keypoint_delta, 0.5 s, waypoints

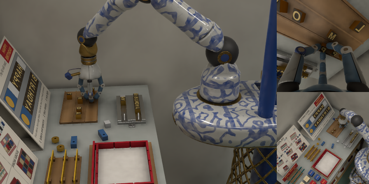R -198 818 1559, 0 100 -1, -5 1 100, 20, tips 0 -15 147, 17 10 147, -17 9 147. Base. Camera 851, -1 46 89, 100 2 0

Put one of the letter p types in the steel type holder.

R500500500499500517501500483t500504497i489494495m510495496 B500500500
